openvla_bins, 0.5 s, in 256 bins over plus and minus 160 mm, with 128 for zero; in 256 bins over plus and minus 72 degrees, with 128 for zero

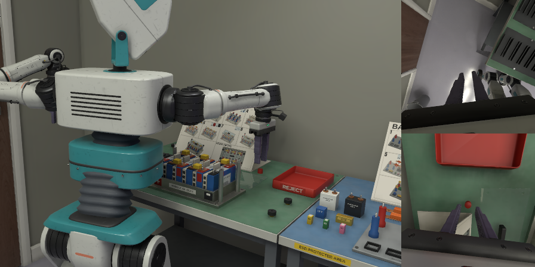R 251 108 1748, -3 97 24, -65 17 -74, 40. L -579 -54 1700, -3 97 24, 100 4 -4, 22. Base. Camera 1399, 3 -97 -24

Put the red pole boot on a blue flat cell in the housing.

128 157 134 128 128 128 79 128 128 128 128 128 128 44 128 128 128
